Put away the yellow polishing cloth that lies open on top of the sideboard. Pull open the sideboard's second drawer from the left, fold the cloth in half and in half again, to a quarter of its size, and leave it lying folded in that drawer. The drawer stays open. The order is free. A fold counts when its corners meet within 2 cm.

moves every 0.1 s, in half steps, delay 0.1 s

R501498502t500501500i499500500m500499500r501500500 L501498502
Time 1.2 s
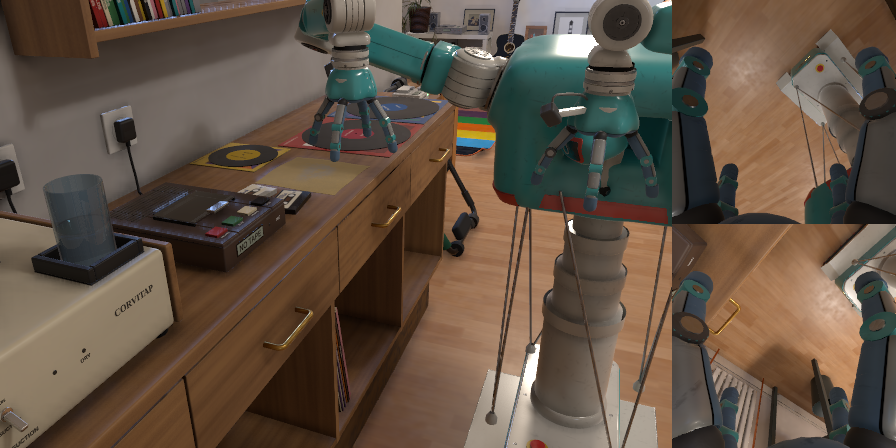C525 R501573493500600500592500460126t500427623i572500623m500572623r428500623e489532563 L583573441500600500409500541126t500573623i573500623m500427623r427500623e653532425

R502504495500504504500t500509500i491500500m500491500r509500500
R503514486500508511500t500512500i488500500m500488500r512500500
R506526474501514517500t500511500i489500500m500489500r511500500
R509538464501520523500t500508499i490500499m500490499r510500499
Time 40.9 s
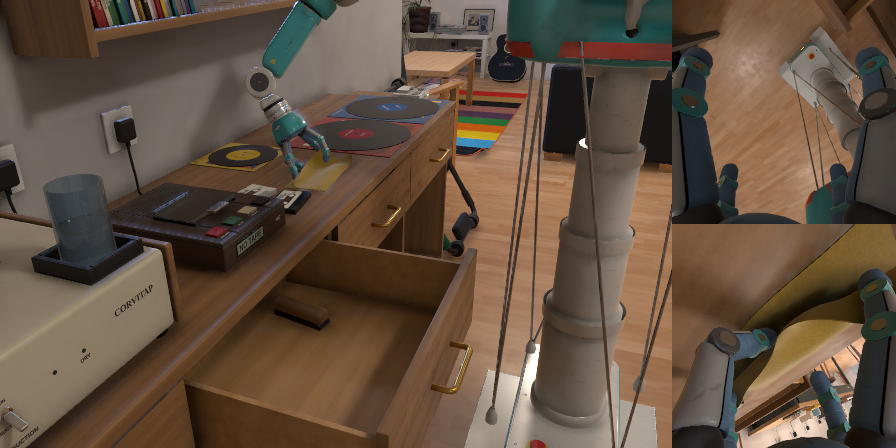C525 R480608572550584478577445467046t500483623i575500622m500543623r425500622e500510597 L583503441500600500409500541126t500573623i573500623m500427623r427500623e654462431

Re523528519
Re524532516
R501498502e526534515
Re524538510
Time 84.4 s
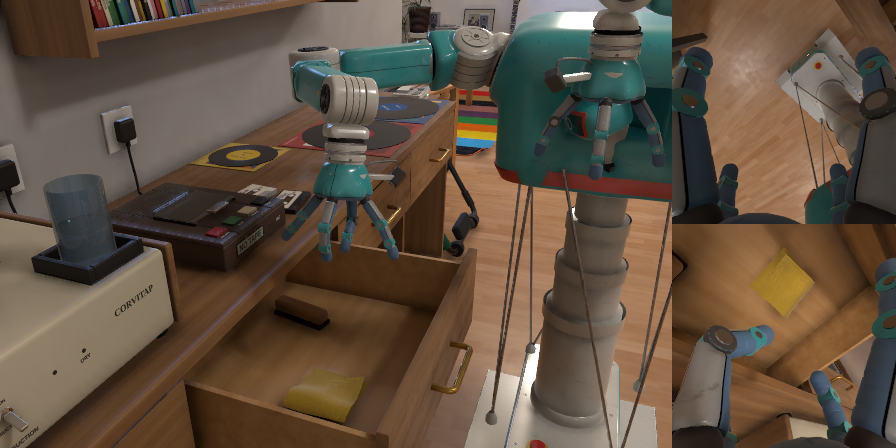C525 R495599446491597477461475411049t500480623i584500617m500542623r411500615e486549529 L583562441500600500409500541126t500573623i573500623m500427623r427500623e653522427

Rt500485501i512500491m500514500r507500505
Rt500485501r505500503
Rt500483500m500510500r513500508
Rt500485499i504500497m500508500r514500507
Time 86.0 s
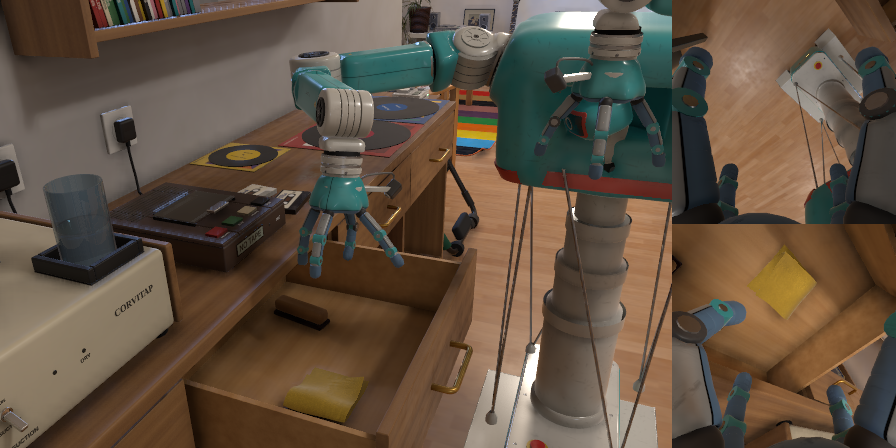C525 R493605444491597477461476411100t500454622i596500608m500568623r448500629e487551528 L583562441500600500409500541126t500573623i573500623m500427623r427500623e653522427

R470584471506500498500r506500500
R470588471504500498500r506500500
R473584477504500498500r505500499
R477570481504500498500r504500499
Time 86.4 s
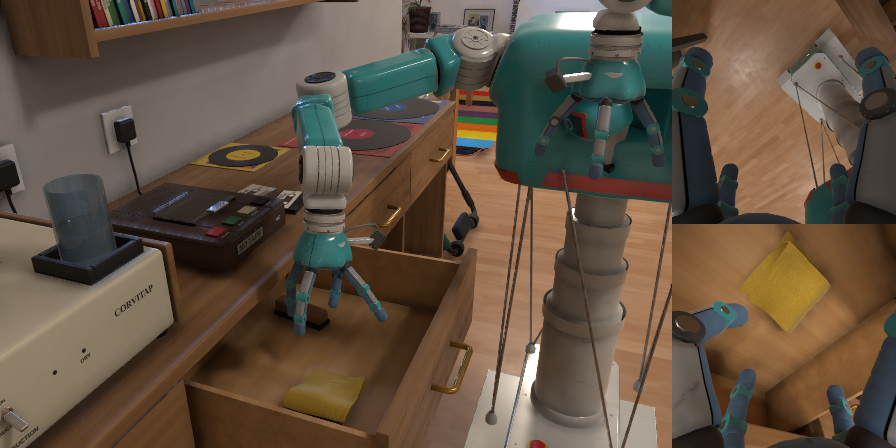C525 R487624438493598481461480410098t500456622i596500608m500568623r454500629e490560520 L583562441500600500409500541126t500573623i573500623m500427623r427500623e653522427

R484556487r504500499
R489544494t500499501r504500499
R490538498501500502500r505500499
R491538499r505500499
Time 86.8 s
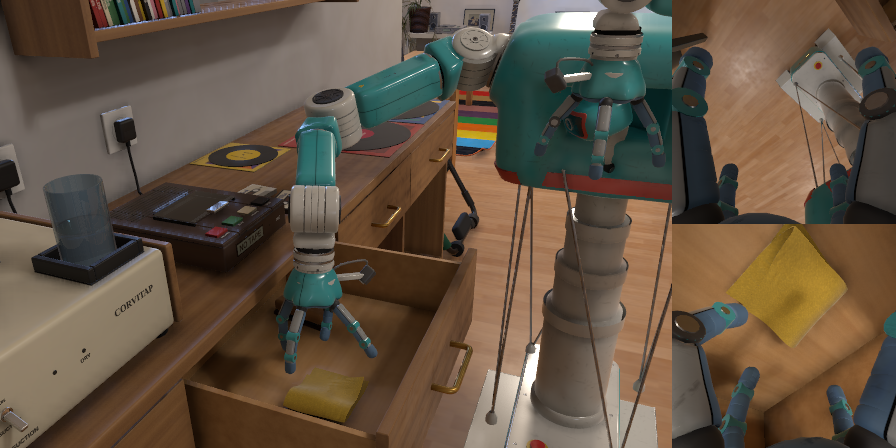C525 R483636435493598483461482410099t500455622i596500608m500568623r459500628e494567515 L583562441500600500409500541126t500573623i573500623m500427623r427500623e653522427

R494540500500500500500t500499500r504500498
R494538502r504500498
R494534502r504500498
R496528502r504500498
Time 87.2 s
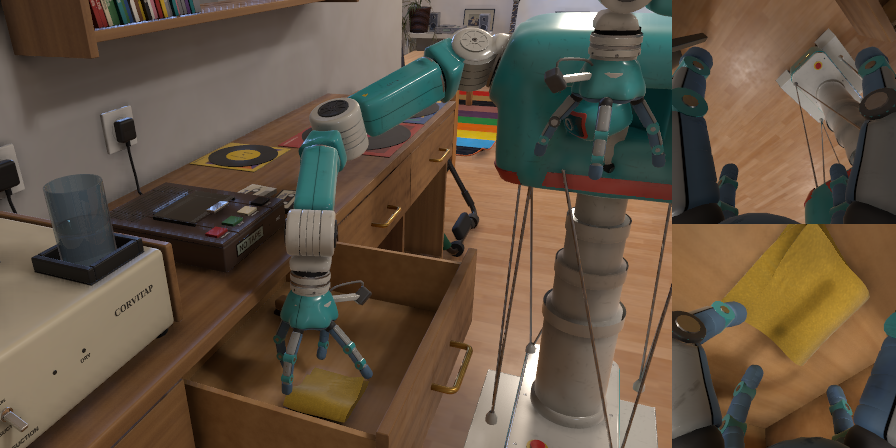C525 R481645435493598483461482410100t500454622i596500608m500568623r465500626e497572513 L583562441500600500409500541126t500573623i573500623m500427623r427500623e653522427

R499516503r504500498
R499502503r504500498
hold
hold
R501500502502500499500
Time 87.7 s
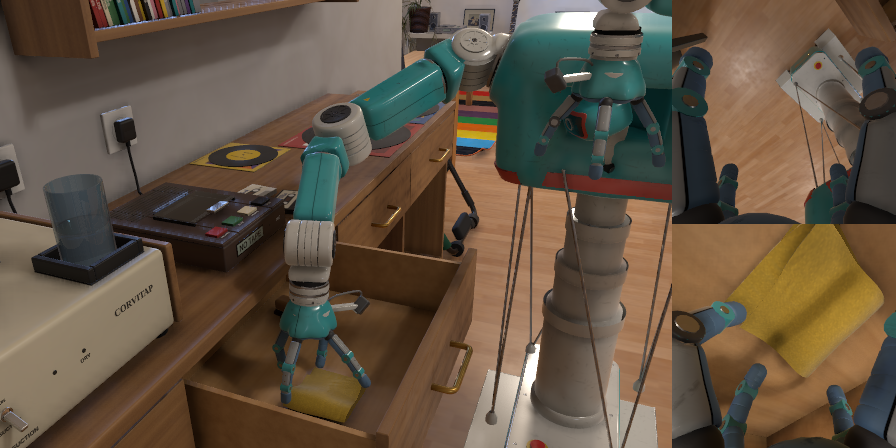C525 R481648436493598483461482410100t500454622i596500608m500568623r470500623e498574512 L583562441500600500409500541126t500573623i573500623m500427623r427500623e653522427

R501504502504500498500
R503508501506500498500
R503510501
R501510502504500498500
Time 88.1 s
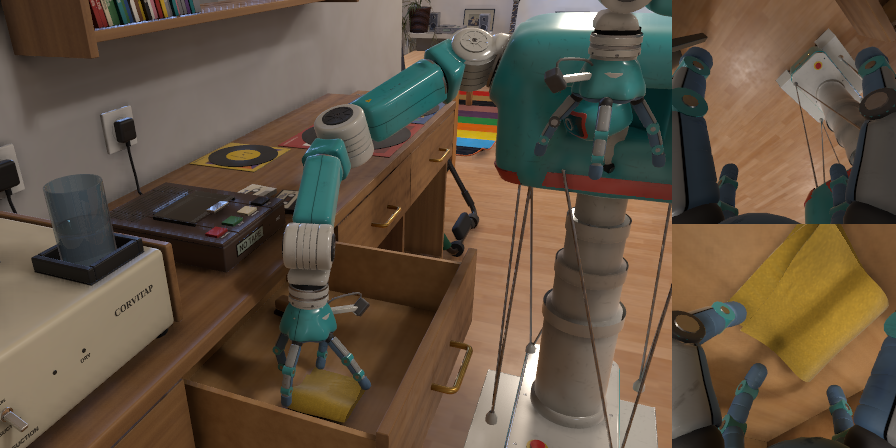C525 R481650436494599486461485409100t500454622i596500608m500568623r470500623e499575510 L583562441500600500409500541126t500573623i573500623m500427623r427500623e653522427

R501506502
hold
R500500500
hold
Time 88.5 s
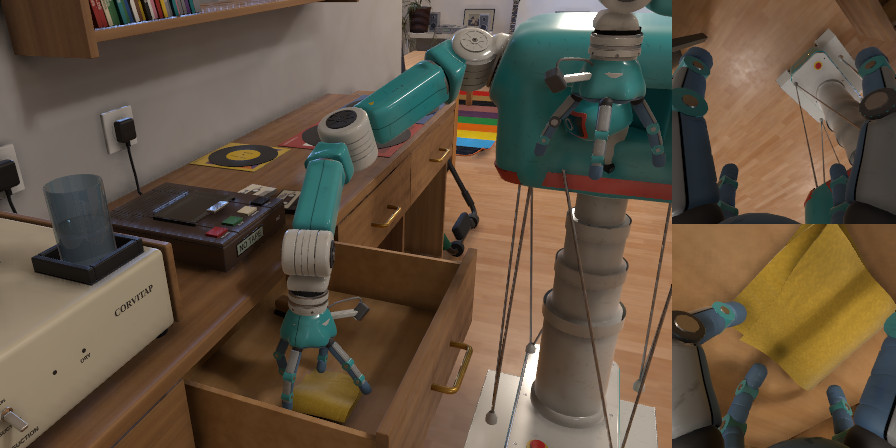C525 R481651436495599488461487409100t500454622i596500608m500568623r470500623e500575509 L583562441500600500409500541126t500573623i573500623m500427623r427500623e653522427

hold
R501500502t500500501
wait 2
Rt500499500m500490502
Rm500486503
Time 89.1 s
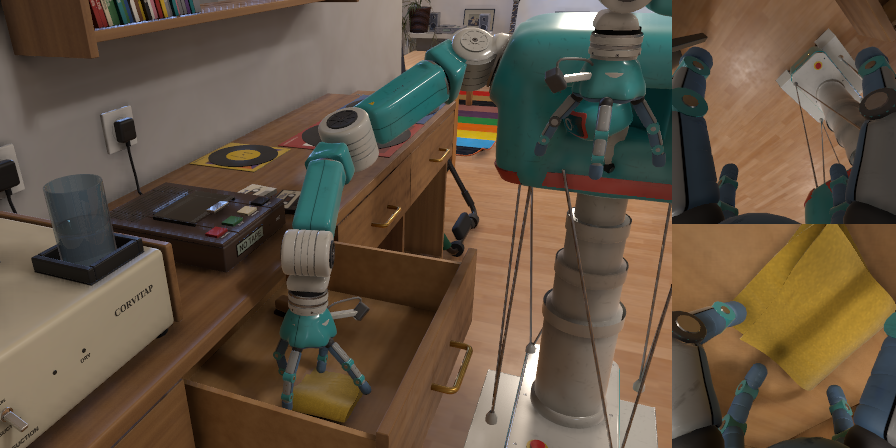C525 R481651436495599488461487409100t500454623i596500608m500568623r470500623e501575508 L583562441500600500409500541126t500573623i573500623m500427623r427500623e653522427

Rm500486502
Rm500489501
Rm500493500
Rm500494499
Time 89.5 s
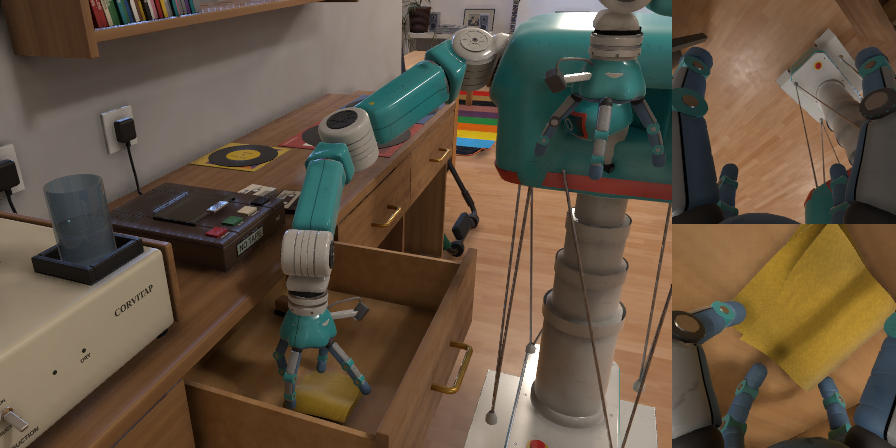C525 R481652436495599488461487409087t500454622i596500608m500554625r470500623e501575508 L583562441500600500409500541126t500573623i573500623m500427623r427500623e653522427

Rm500495499
Rm500495499
Rt500498501m500495499
hold
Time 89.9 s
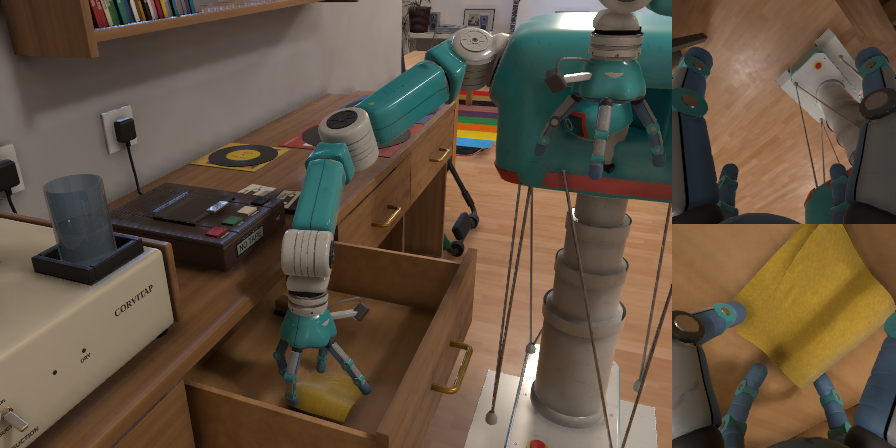C525 R481652436495599488461487409079t500454622i596500608m500546624r470500623e501575508 L583562441500600500409500541126t500573623i573500623m500427623r427500623e653522427

Rm500497499
R501502502
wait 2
Rm500513499
Rm500513500
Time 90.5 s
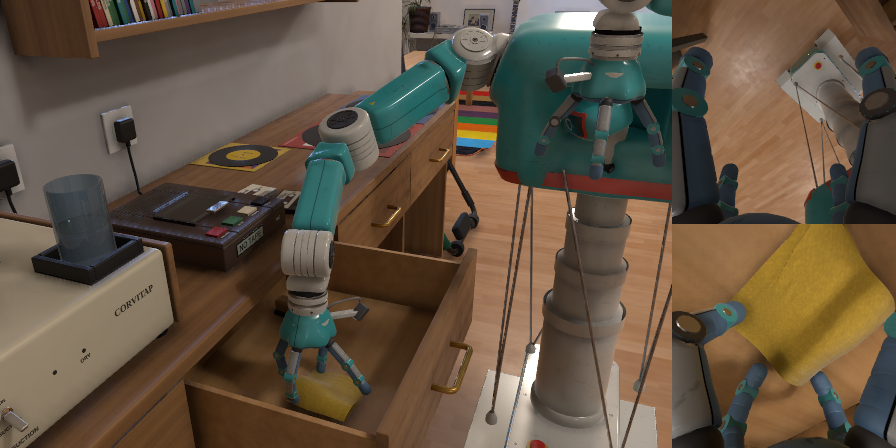C525 R481651435495599488461487409076t500454623i596500608m500543623r470500623e501575508 L583562441500600500409500541126t500573623i573500623m500427623r427500623e653522427

hold
Rm500507500
Rm500506500
Rm500505500
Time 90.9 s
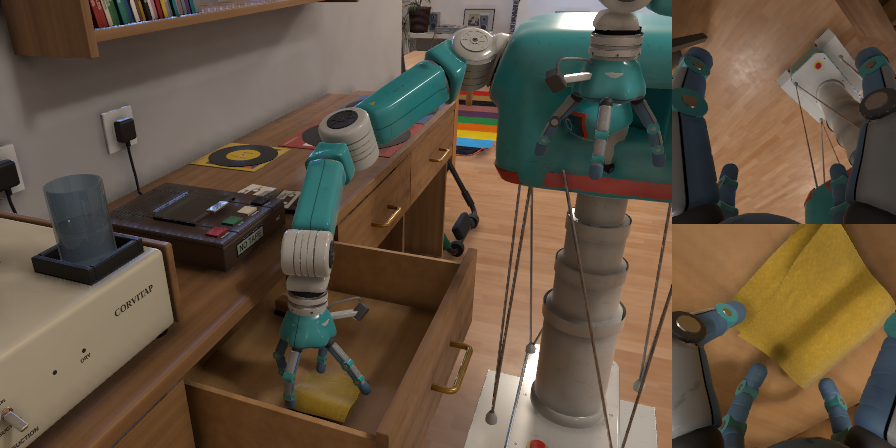C525 R481651435495599488461487409089t500454623i596500608m500556623r470500623e501575508 L583562441500600500409500541126t500573623i573500623m500427623r427500623e653522427

Rm500505500
Rm500505500
hold
Rm500504500
Rm500504500
Rt500499500m500504500
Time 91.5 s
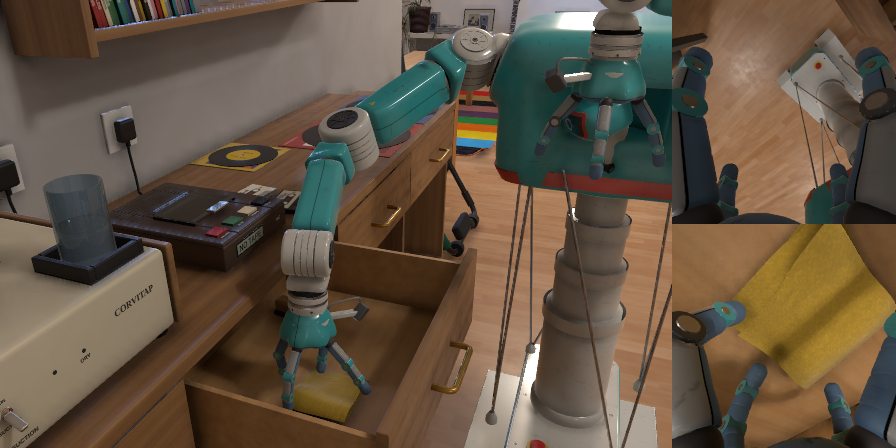C525 R481651436495599488461487409098t500454623i596500608m500565623r470500623e501575508 L583562441500600500409500541126t500573623i573500623m500427623r427500623e653522427

R501496502
R501492502494500502500
R502486506487500505500
R504486514487500505500
R507490517491500504500
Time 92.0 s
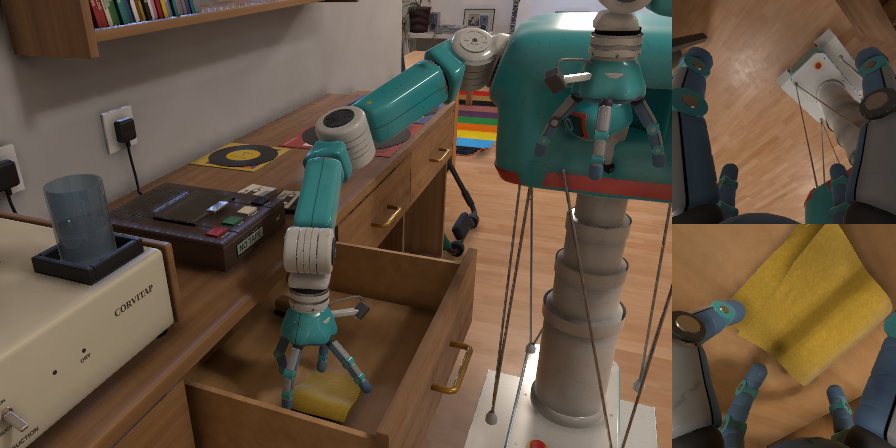C525 R481650436493599484461483410102t500453623i596500608m500568623r470500623e499575512 L583562441500600500409500541126t500573623i573500623m500427623r427500623e653522427

R505498513t500501500
R503504507
R502508506
R502508504
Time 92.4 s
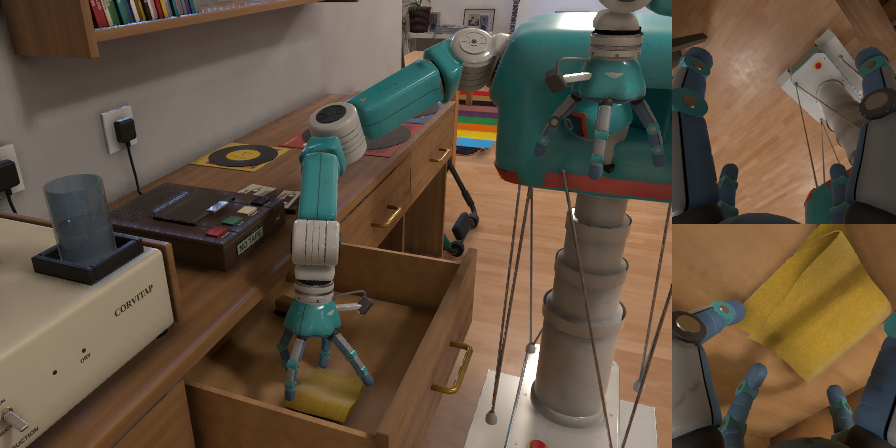C525 R482650438492598480461478410101t500453623i596500608m500568623r470500623e496575517 L583562441500600500409500541126t500573623i573500623m500427623r427500623e653522427

R501504502
Rt500503499
hold
hold
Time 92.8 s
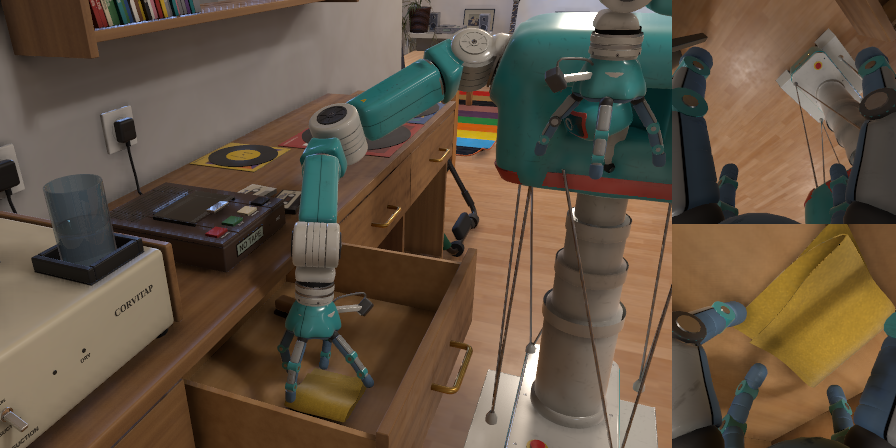C525 R482651438492598481461479410100t500454622i596500608m500568623r470500623e496575517 L583562441500600500409500541126t500573623i573500623m500427623r427500623e653522427

hold
Rm500496500
Rt500501499m500493501
Rm500493501
Rm500493501
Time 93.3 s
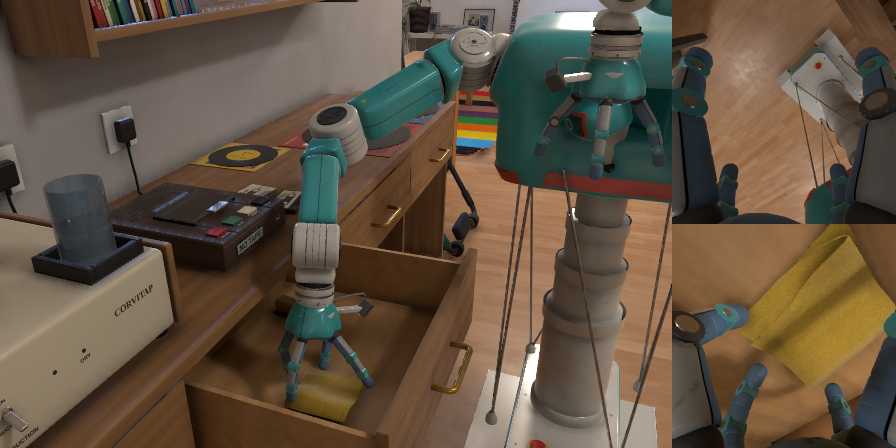C525 R482651438492598481461479410093t500457621i596500608m500564624r470500623e496576516 L583562441500600500409500541126t500573623i573500623m500427623r427500623e653522427

Rt500501500m500494500
Rt500501500m500495500
Rt500501499m500495499
Rt500502499m500495499
Rm500495499
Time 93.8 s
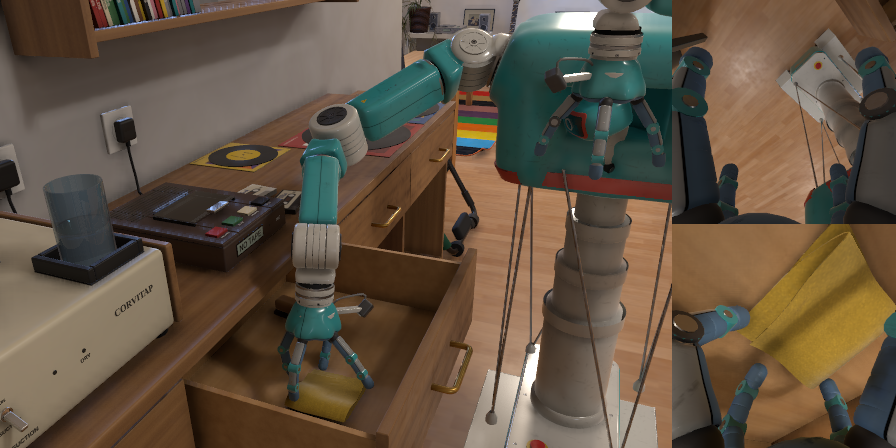C525 R482652438492598480461479410085t500458620i596500608m500556624r470500623e496576517 L583562441500600500409500541126t500573623i573500623m500427623r427500623e653522427

hold
hold
hold
hold
R501494502494500502500
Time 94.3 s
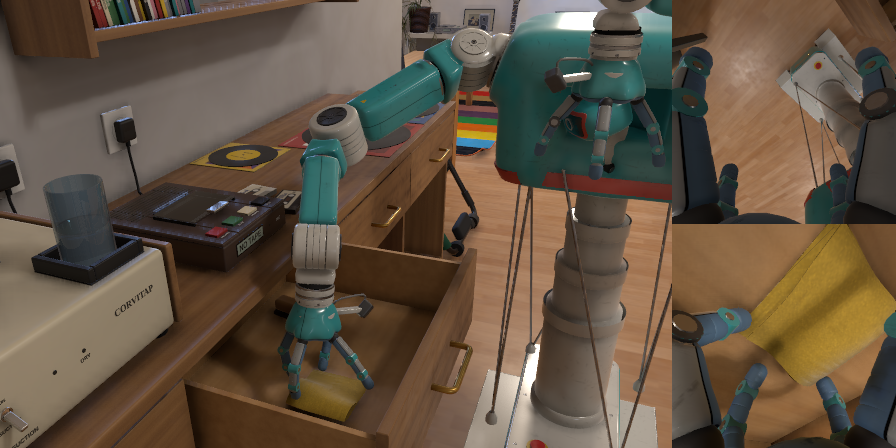C525 R482652438492598480461479410079t500459620i596500608m500552623r470500623e496576517 L583562441500600500409500541126t500573623i573500623m500427623r427500623e653522427

R502492504489500505500
R500492504484500509500
R502492506481500510500
R502490506478500509500
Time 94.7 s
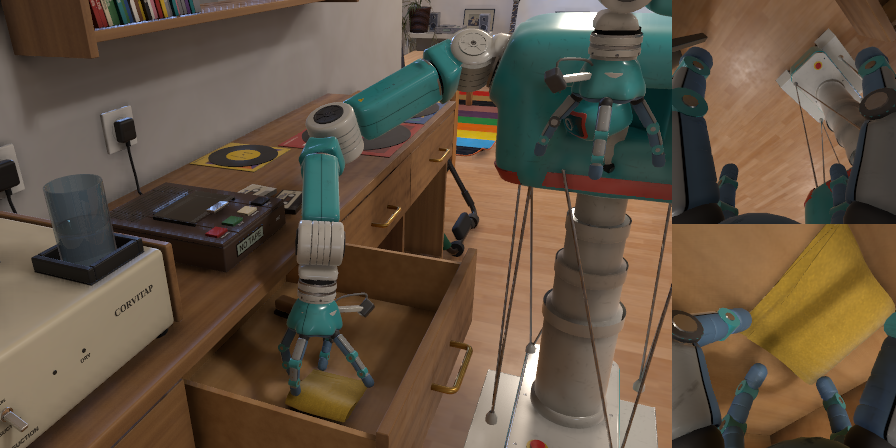C525 R482651439488596473462471412079t500459620i596500608m500552623r470500623e494576521 L583562441500600500409500541126t500573623i573500623m500427623r427500623e653522427

R502490506478500509500
R502492504483502507500
hold
R501496502498500501500
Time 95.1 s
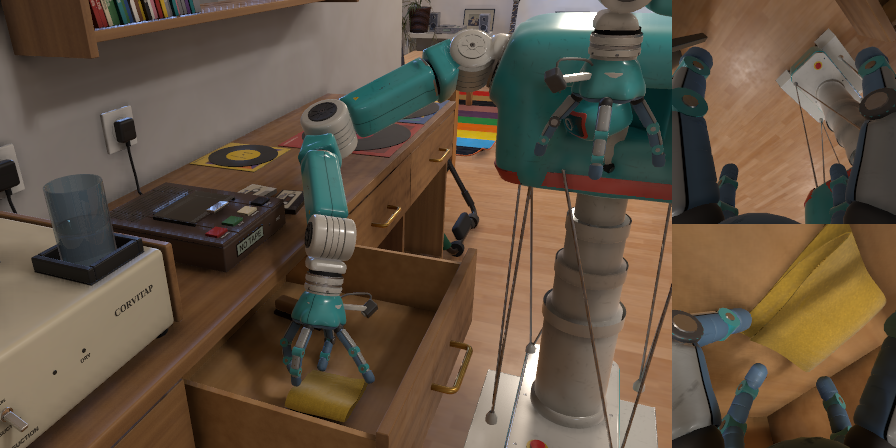C525 R482649439482590460464456418079t500459620i596500608m500552623r470500623e492576528 L583562441500600500409500541126t500573623i573500623m500427623r427500623e653522427

hold
hold
R503482507
R509468511
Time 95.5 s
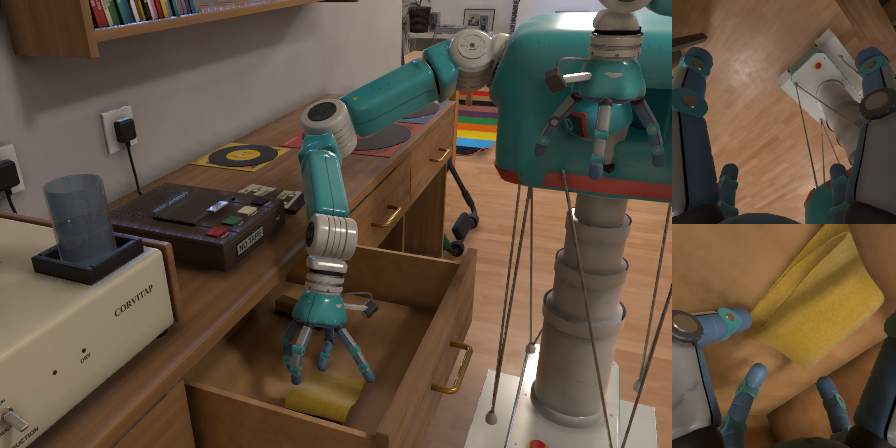C525 R482649439482589459464455418079t500459620i596500608m500552623r470500623e492576529 L583562441500600500409500541126t500573623i573500623m500427623r427500623e653522427

R517456510502500499500
R526448506504500498500
R534432503504500498500
R538420503506500498500
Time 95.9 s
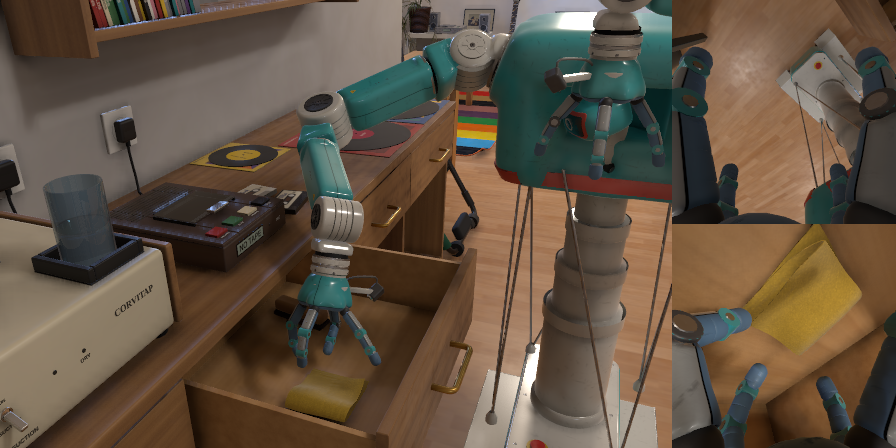C525 R486641441483590460464457417079t500459620i596500608m500552623r470500623e489572531 L583562441500600500409500541126t500573623i573500623m500427623r427500623e653522427

R533408506509500496500
R524406510513498495500
R519402514512498493500
R515402515512500493500e492446497
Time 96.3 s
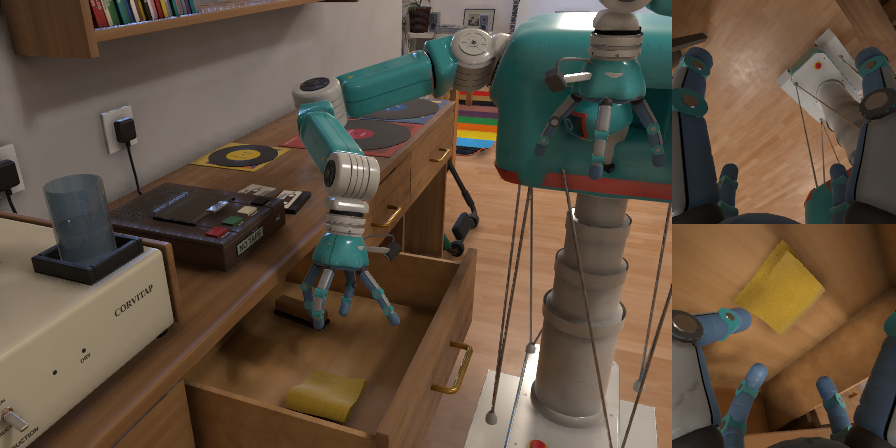C525 R492623442485593466463463415079t500459620i596500608m500552623r470500623e487563530 L583562441500600500409500541126t500573623i573500623m500427623r427500623e653522427

R515406515511500495500
R514414513511500495500
R511434511507500497500
R505458507506500498500
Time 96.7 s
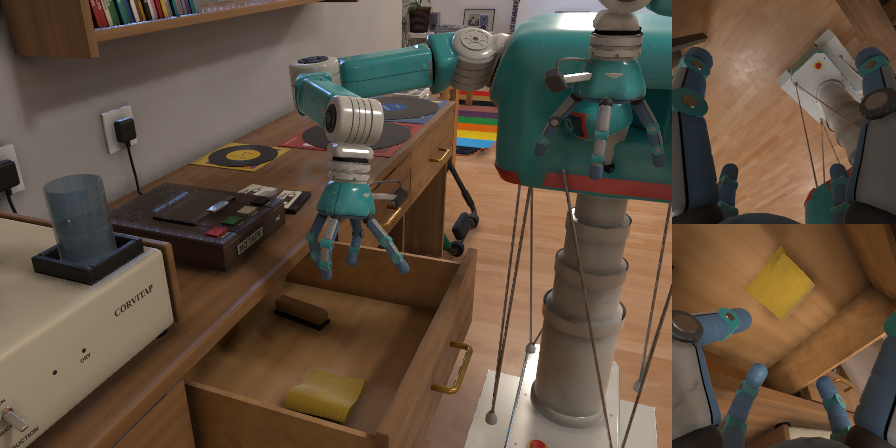C525 R496604445489596474462472412079t500459620i596500608m500551623r470500623e486553530 L583562441500600500409500541126t500573623i573500623m500427623r427500623e653522427

R503478503
hold
hold
hold
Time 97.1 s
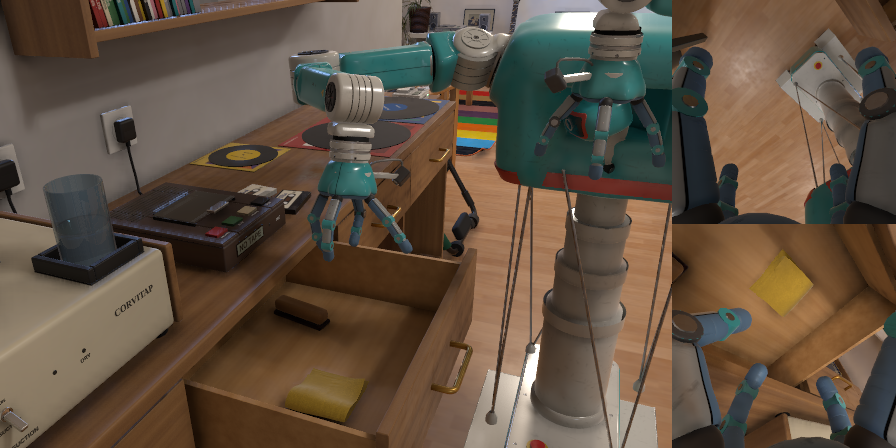C525 R496598446490597476462474411079t500459620i596500608m500552623r470500623e486551529 L583562441500600500409500541126t500573623i573500623m500427623r427500623e653522427

hold
R501496502
hold
hold
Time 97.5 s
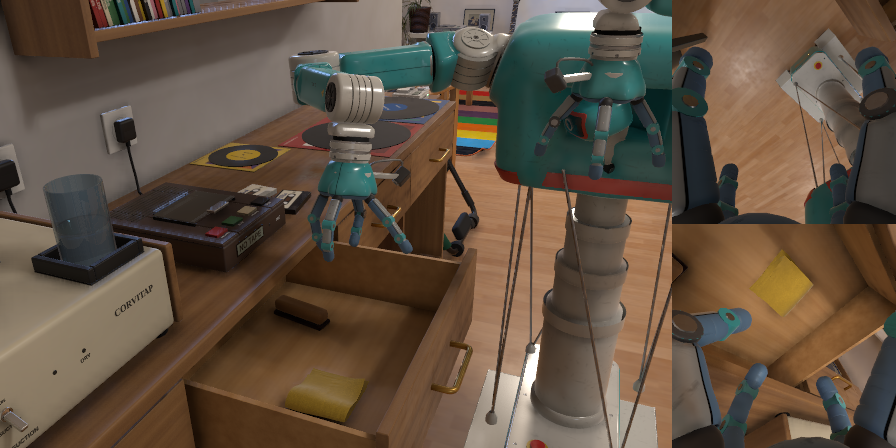C525 R496598446490597476462474411079t500459620i596500608m500552623r470500623e486551529 L583562441500600500409500541126t500573623i573500623m500427623r427500623e653522427

hold
hold
hold
hold
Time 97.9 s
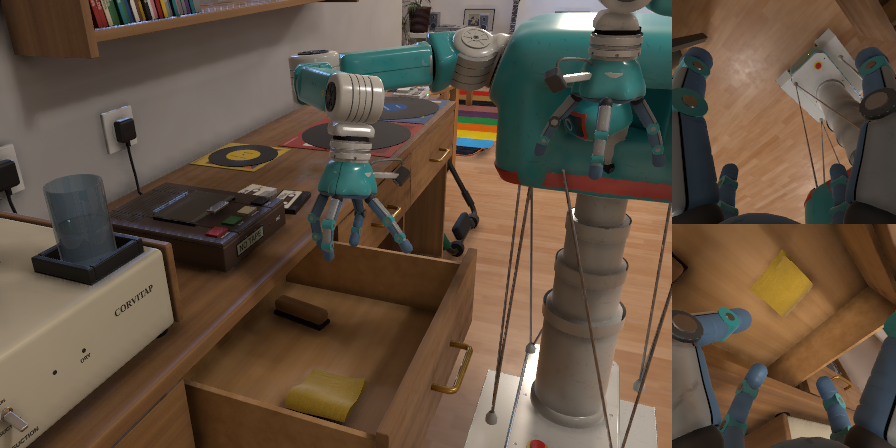C525 R496598446490597476462474411079t500459620i596500608m500552623r470500623e486551529 L583562441500600500409500541126t500573623i573500623m500427623r427500623e653522427

done
